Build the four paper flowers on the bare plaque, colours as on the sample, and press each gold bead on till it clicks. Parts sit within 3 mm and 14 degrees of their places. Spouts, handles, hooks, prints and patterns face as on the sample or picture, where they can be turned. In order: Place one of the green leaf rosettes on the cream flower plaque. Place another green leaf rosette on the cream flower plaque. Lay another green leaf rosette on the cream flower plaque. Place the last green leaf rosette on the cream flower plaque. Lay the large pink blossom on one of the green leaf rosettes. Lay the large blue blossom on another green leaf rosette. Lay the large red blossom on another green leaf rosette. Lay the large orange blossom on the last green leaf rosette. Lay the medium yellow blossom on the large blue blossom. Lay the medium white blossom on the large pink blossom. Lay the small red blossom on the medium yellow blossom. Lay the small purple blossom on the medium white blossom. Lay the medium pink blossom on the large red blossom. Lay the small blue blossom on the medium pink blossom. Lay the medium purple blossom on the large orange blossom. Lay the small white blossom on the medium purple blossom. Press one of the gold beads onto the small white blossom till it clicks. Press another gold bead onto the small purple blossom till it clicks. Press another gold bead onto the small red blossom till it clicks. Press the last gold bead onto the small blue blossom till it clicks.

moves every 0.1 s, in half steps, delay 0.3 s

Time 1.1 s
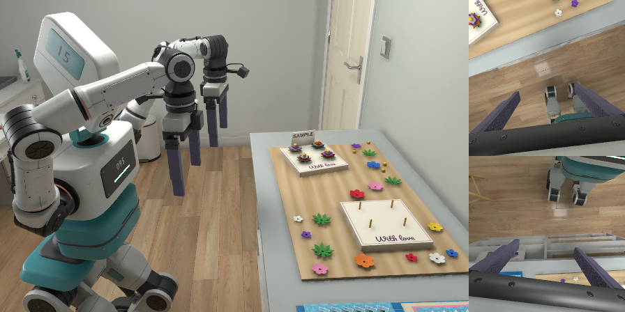C528 R469615441500600500519500598128e405568409 L485621513500600500481500402128e443572572

hold
R500496500 L500496500
R500488500e500488500 L500488500e500488500
R500478500e500476500 L500478500e500476500
R500468500e500466500 L500468500e500466500
R500458500e500462500 L500458500e500462500
R500448500e502458504 L500448500e499458497
R500454500e501458503 L500454500e499458497
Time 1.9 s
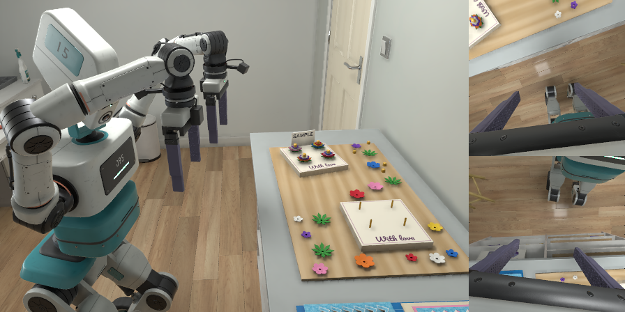C528 R469610441500600500519500598128e405563409 L485616513500600500481500402128e443567572

R500458500e500460500 L500458500e500460500
R500460500e500460500 L500460500e500460500
R500462500e500460500 L500462500e500460500
R500462500e500460500 L500462500e500460500
R500460500e500460500 L500460500e500460500
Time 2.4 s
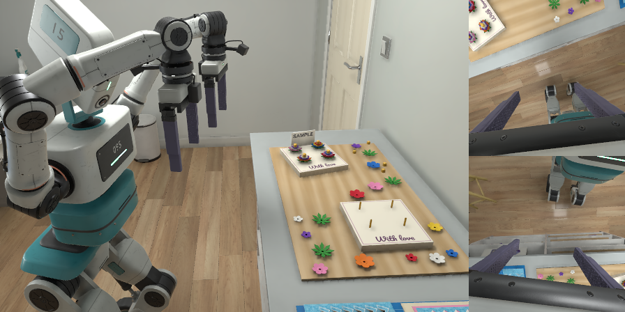C528 R469597441500600500519500598128e405552410 L485603513500600500481500402128e443556572

R500462500e500460500 L500462500e502460501
R500462500e500460500 L500462500e502460501
R500460500e500460500 L500460500e500460500
R500460500e500460500 L500460500e500460500
R500458500e500460500 L500458500e500460500
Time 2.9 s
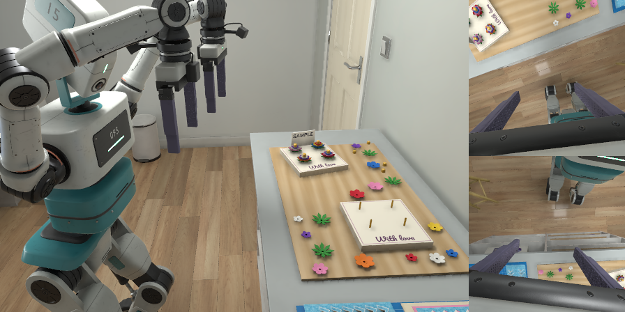C528 R469586441500600500519500598128e405541410 L485592513500600500481500402128e443545572

R500462500e501460498 L500462500e500460500
R500462500e501460498 L500462500e500460500
R500460500e500460500 L500460500e500460500
R500460500e500460500 L500460500e500460500
R500466500e499460497 L500466500e501460503
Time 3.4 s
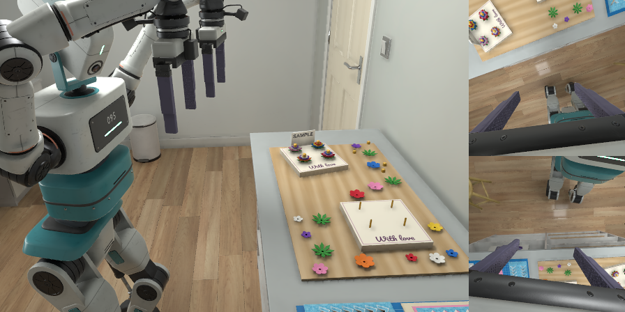C528 R469574441500600500519500598128e405530410 L485580513500600500481500402128e443533572

R500478500e498466496 L500478500e502466504
R500490500e498482496 L500490500e501482503
hold
hold
B500500502
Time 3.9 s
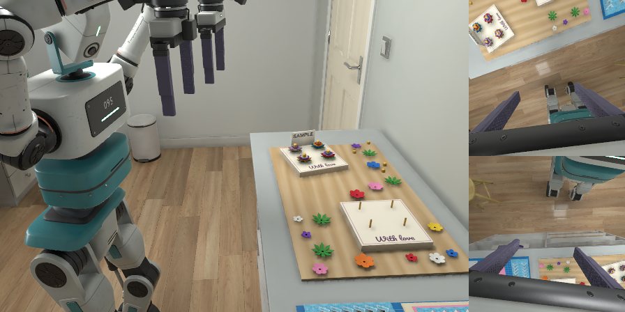C528 R469567441500600500519500598128e405520409 L485573513500600500481500402128e443524572

B502500511
R500500500 B505500526
R503500502 B507500542
L502502504 B509501555
B511501563
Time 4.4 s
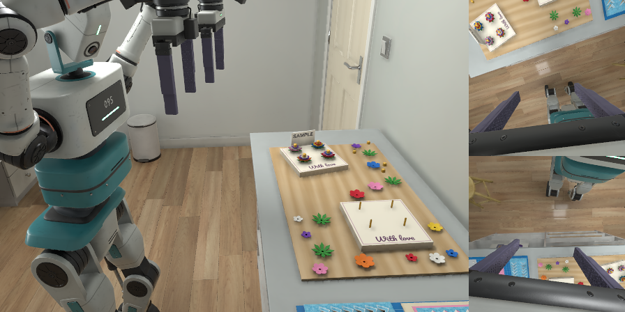C528 R472567444500600500515500599128e409521410 L485573517500600500485500401128e441524575

B512501567
B511500566
R500500500 L500498500 B510500560
B509500550
B507501537
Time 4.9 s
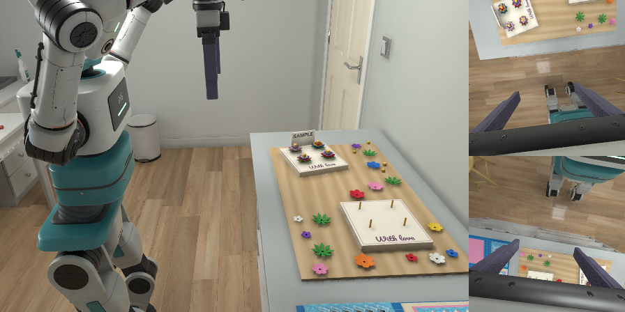C528 R489567469500600500491500600128e435521420 L484573543500600500509500400128e427524588

L501500498 B503501522
R499500497 B502500509
B507500509
B517500521
B528501536
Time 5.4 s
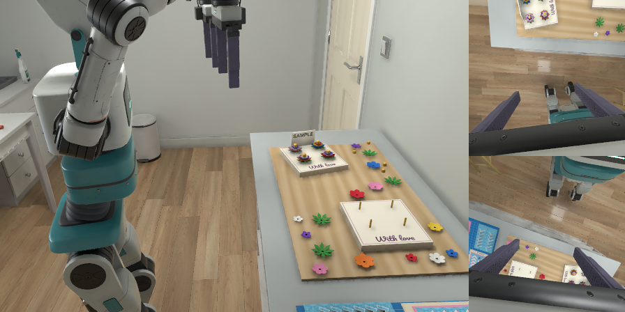C528 R495567483500600500479500598128e448521428 L481573556500600500521500402128e419524593

R506502506 B537501549
L502502504 B544502558
B549503565
R501500503 B553504570
B554504573
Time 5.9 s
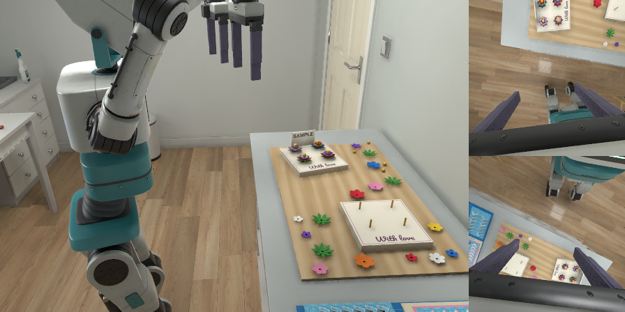C528 R512567503500600500465500594128e474521442 L488573573500600500535500406128e420524601

B554504573
L497500501 B552503570
B548503565
B542502557
B535502547
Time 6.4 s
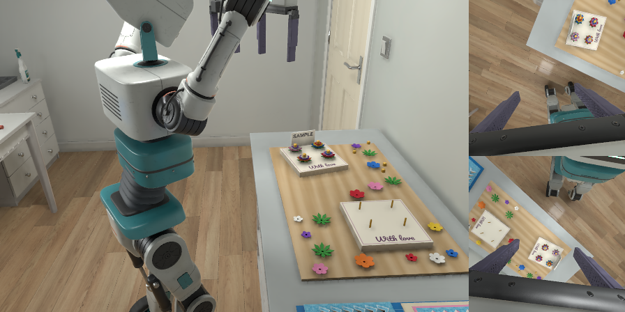C528 R534567548500600500440500580128e514521479 L492573609500600500560500420128e419524617

L499498497 B527501535
R498498496 B517500523
R499498495 B507500510
R500498493 L499498495
hold
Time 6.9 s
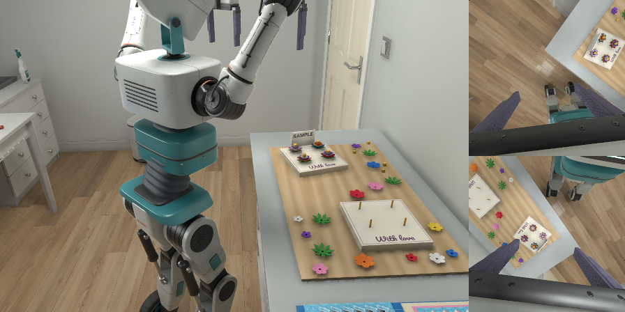C528 R541568577500600499428500569128e533521505 L490574630500600500572500431128e417525626

hold
hold
L502500501
hold
hold
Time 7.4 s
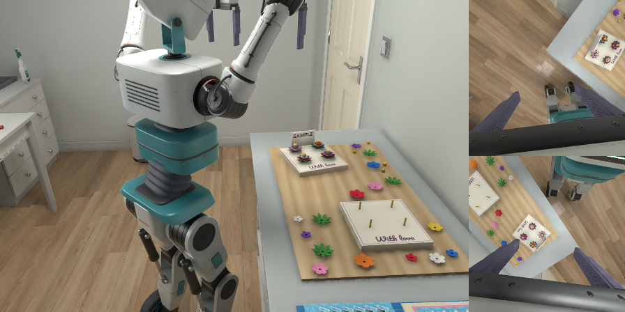C528 R541567577500600500428500569128e533521505 L489573630500600500572500431128e416524626

hold
R507504504500510500460e509506505
R516508508499522502460e519514511
R526514511498534503460e527520517
R533524515498544503500e525520520
R542534519498554503460e516516519
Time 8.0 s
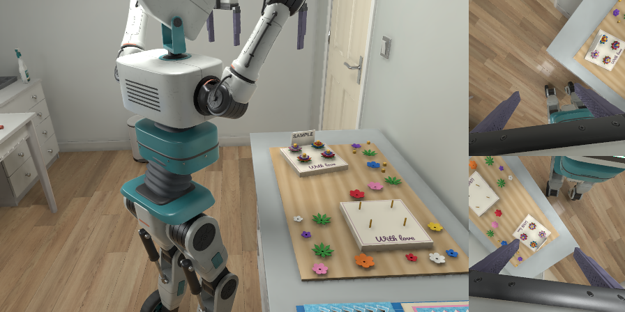C528 R542568578500600500432500573128e535522506 L489573630500600500572500431128e417525626

R549540520498562503476e521520520
R551546519498566503500e529526518
R554552519500568504500
R555554517500568504500e532530510
R555554514501568503500e539538505
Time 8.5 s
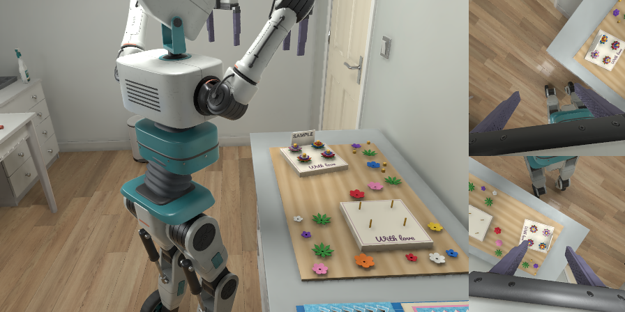C528 R553576582496600499475500597088e542528512 L489573630500600500572500431128e417524626

R557558513502566504500e539542500
R558560512502566504500e537544497
R559562510502568504500e538544495
R558564509503568502500e534542490
R559566507505566503500e531542488
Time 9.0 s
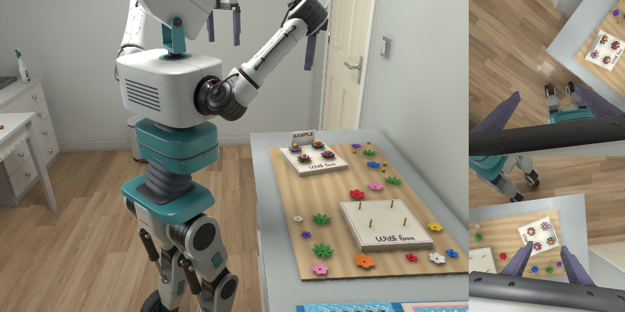C528 R569592586491600503539500592065e552539514 L489573630500600500572500431128e417525626

R560568506505566503500e528540489
R561568504503568502500e528542489
R562570502504568500500e526542488
R562572502505566499500
R563572500505566499500
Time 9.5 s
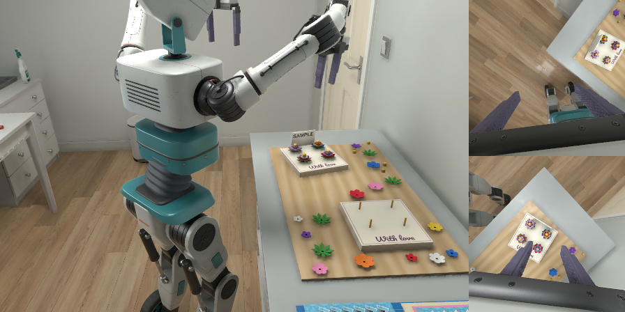C528 R585611588493599512587501549065e561551512 L489573630500600500572500431128e417524626

R562574498507568500500e519538492
R563576496505568499500e518544494
R564576494505568499500e516546500
R565578493505568499500e512542507
R565578490505566496500e510542511
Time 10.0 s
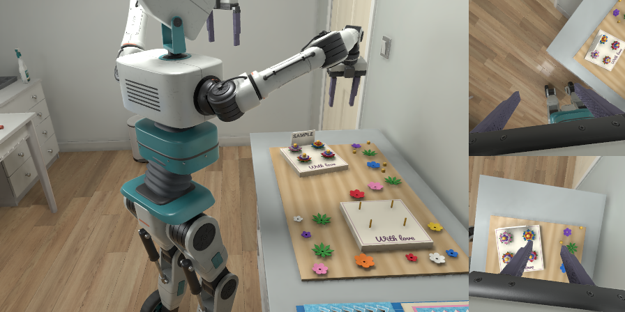C528 R603631588502598518599500487065e566561510 L489573630500600500572500431128e417524626

R565578490503566495500e507548516
R560576489505562496500e504544524
R556570489505558496500
R547558488502548497500
R538548490500538496500
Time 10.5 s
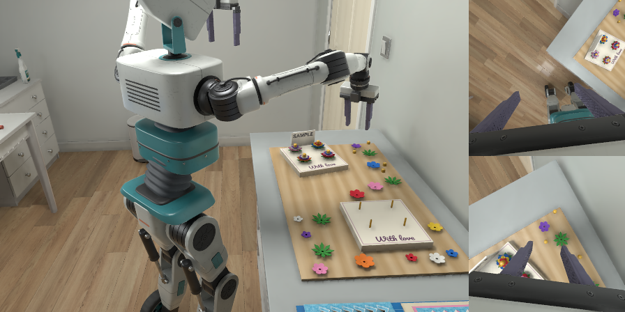C528 R620653586516597516571500430065e568574515 L489573630500600500572500431128e417524626

R527534493500528496500
R519524495501520498500
R511514497501510498500
R503508499
hold
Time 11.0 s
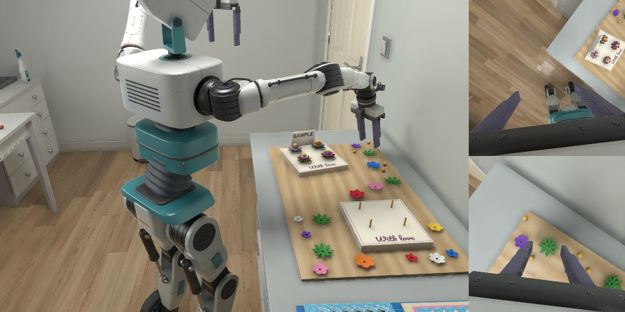C528 R631667583523597510540500408065e567583523 L489573630500600500572500431128e417525626

hold
hold
R495510497500498500500
R491520495499496502500
R493518496e502514492
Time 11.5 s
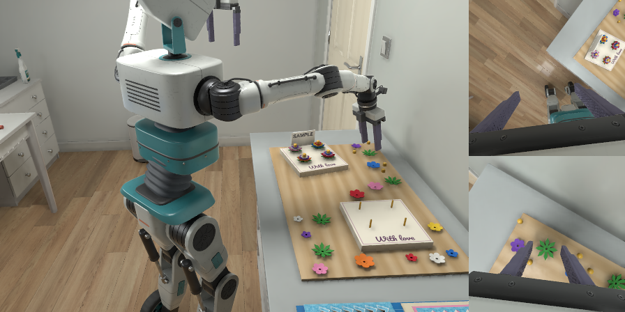C528 R632668583524597510537500407065e567583523 L489573630500600500572500431128e417525626

R498510499500498500500e502512492
hold
hold
hold
R500512500
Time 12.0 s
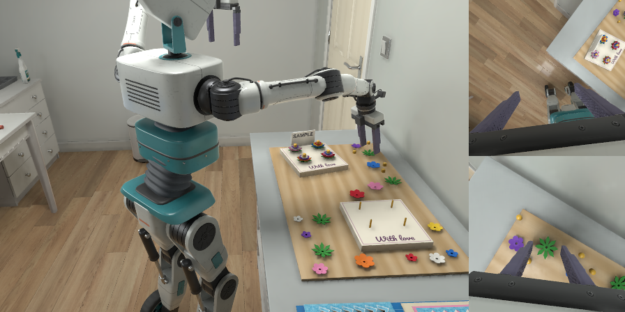C528 R631672582524597510539500408065e568585521 L489573630500600500572500431128e417524626

R500526500
R501528503
R502522501
R500512500
hold
